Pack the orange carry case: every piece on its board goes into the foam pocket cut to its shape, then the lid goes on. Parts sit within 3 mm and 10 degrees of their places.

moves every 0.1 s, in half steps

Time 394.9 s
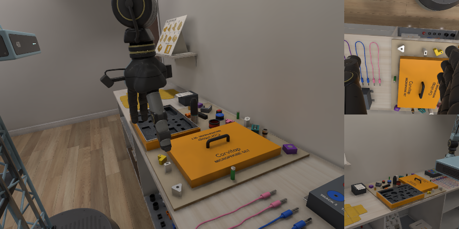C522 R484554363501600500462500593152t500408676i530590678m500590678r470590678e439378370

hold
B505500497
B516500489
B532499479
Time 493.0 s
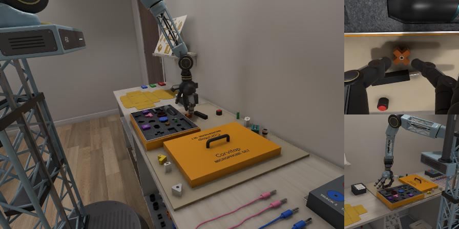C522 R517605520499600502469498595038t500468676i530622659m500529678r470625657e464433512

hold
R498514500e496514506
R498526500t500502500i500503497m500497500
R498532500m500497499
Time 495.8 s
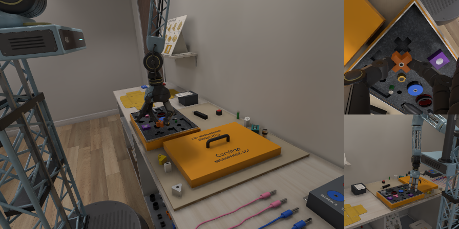C522 R478593456499600501409499540025t500474676i530613667m500522678r470614666e497409452

R481522469e512526499
R494516490e504518508
Re500506506
hold
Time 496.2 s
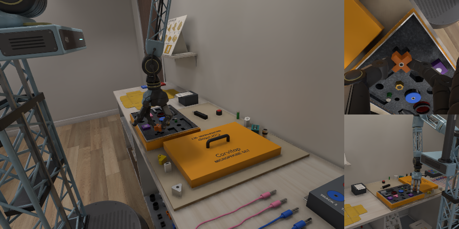C522 R477596454499600501408498540025t500474676i530613667m500522678r470614666e499413452

hold
hold
hold
R500500498
R502500498
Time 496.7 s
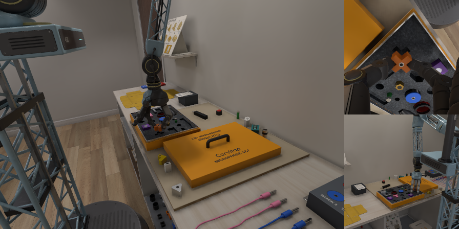C522 R477596454499600501408498540025t500474676i530613667m500522678r470614666e499413452

R502500500
hold
hold
R500510500500498500500
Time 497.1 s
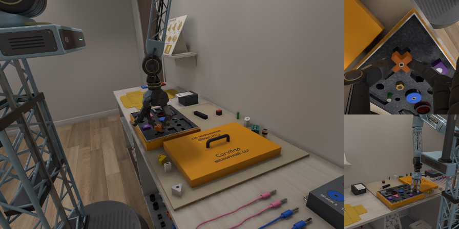C522 R477596454499600501408498540025t500474676i530613667m500522678r470614666e499413452

R500522498500496500500t500501499i500504497m500498499
R498526498t500501500i500502499m500499500
R498524500t500499500i500501500m500501500
R500514500
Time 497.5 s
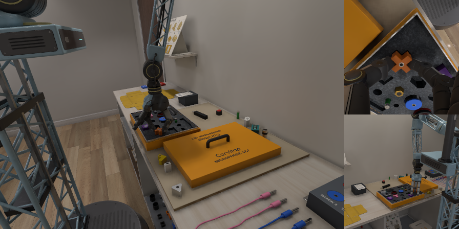C522 R477602454499600501408498538026t500473676i530614666m500523678r470614666e501418453

R500506500t500499500m500501500
R500502500t500498500m500501500
Rt500497500m500502500
Rm500502500
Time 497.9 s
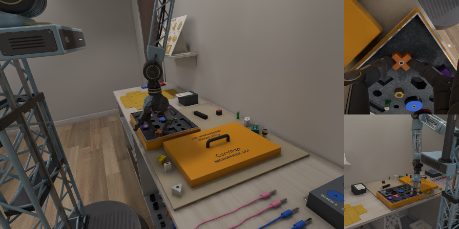C522 R477602454499600501408498538030t500471676i530613667m500524678r470614666e501419453

Rt500499500i500503498m500502500r500502498
R500496498i500507494r500506495
R502480494m500501500r500508493
R503466484500504500500t500502500i500510492m500498500r500509493
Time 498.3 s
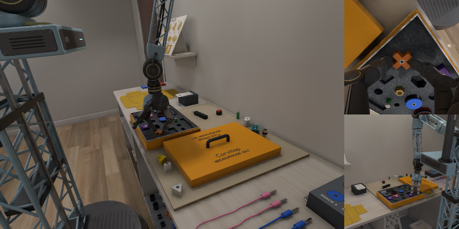C522 R478599453499600501408498538032t500471676i530618662m500526678r470620661e501418452

R510470448500516500500m500499500
R516484409500530500500t500503499i500502498m500496499r500501500
R523494381502544500500t500502500i500502498m500499500r500501499e524496371
R524498369502552500500t500501500i500501499e518496369
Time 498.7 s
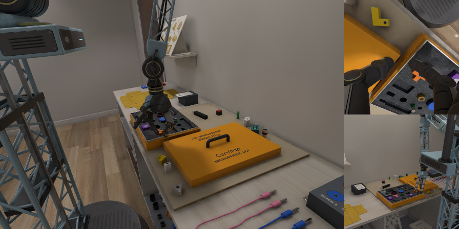C522 R482596433499600502421498561027t500473676i530623658m500523678r470624658e504413434

R524500365500556502500t500502499i500499501m500498499r500499501e510496373
R524502367500556502500t500501500i500501499m500499500r500501499e503498378
R524506375500550500500t500501500i500501500m500499500r500499500e496502376
R521512389500542500500t500502500i500497503m500498500r500497502e493510378
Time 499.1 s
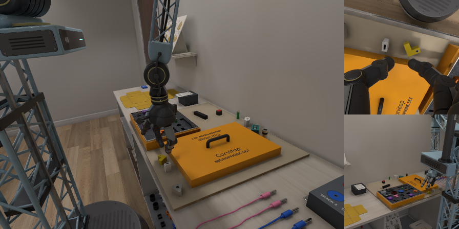C522 R487597405499600503450497587025t500474676i530625657m500522678r470621660e505413406

R513524425498526500500i500494505r500498502e498522416
R506534464t500500501i500500499m500500501r500505496e506534462
R502526492t500501500i500503497m500499500e508526492
Rm500501500e504510504
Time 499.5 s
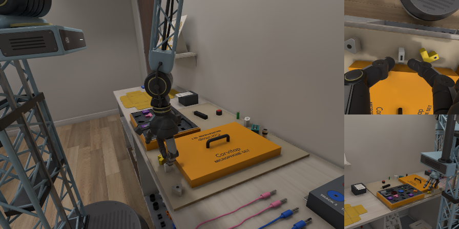C522 R488602397499600502457498590023t500475676i530623658m500521678r470622659e505418393

R498500500t500501500r500503497
hold
hold
Rr500504497
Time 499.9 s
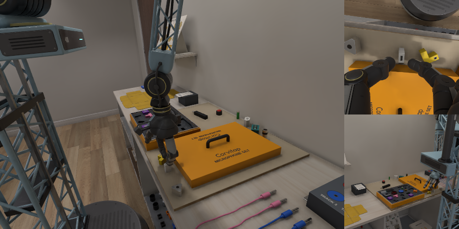C522 R488602397499600502457498590023t500476676i530625657m500522678r470622660e505419394

R500504500
R500518500r500502498
R500528500t500503500m500498501
R500530500t500502500m500499500
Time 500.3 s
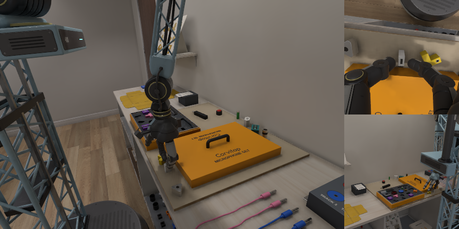C522 R488606397499600502457498590022t500476676i530625657m500522678r470625657e506422394

R500522500t500503499i500496504m500497499r500496504
Rt500502500i500501500m500498500r500501500
R500502500t500505500m500496500
hold
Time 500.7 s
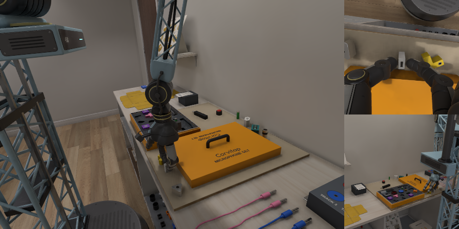C522 R488609397499600502457498590015t500480676i530624658m500518678r470624658e507425394

Rt500504500m500496500r500501499
Rt500505500m500496500
Rt500502500m500499500
Rt500502499i500499501m500497499r500499500
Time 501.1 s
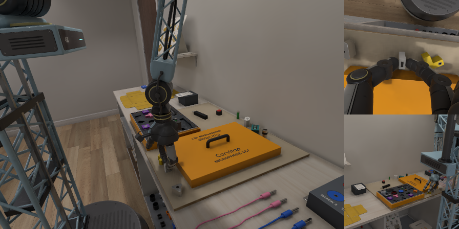C522 R488609397499600502457498590010t500483676i530624658m500517678r470623658e507425394

R500490500t500501499i500497502r500498502
R500468502t500503499i500496503m500495498r500497502
R503446512500506500500i500496503r500499501
R507436530500514500500i500493505
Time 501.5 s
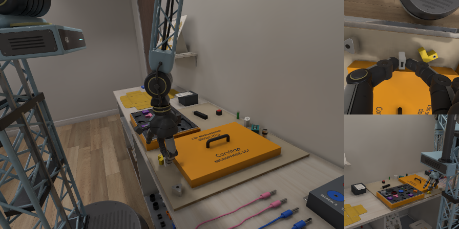C522 R488600399500600502459498591010t500483676i530620661m500516678r470617664e505419395

R514438549500532500500
R521448571500556500500
R526460589500574500500
R529474601500584500500
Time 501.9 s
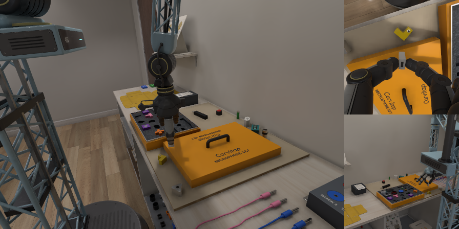C522 R493590415501600502503498600009t500483676i530614665m500516678r470619662e502406405

R531486611500588502500
R533494613502588500500
R531498613502588500500i500499501m500496499r500499501
R531500609502588500500
